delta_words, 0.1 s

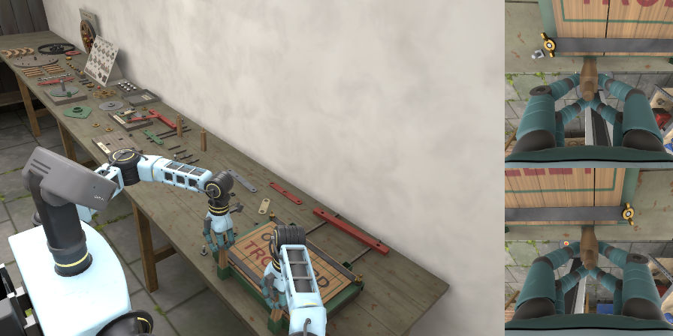R 91 834 669, -7 100 0, 63 5 -77, 16, tips 18 -16 130, 19 16 130, -19 5 126, -19 -6 126. L -78 834 869, -2 100 -7, 64 -4 -76, 16, tips 19 16 130, 19 -16 130, -19 -5 127, -19 5 127. Base. Camera 1797, 2 53 85, 100 -3 0

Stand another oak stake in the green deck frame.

R left 9 down 6 away 1 tipright 5 close 15t500518493i500470484m500484491r500516490 L left 1 down 6 near 9 tipaway 5 close 15t500483493i500530484m500516491r500484491 B500500500
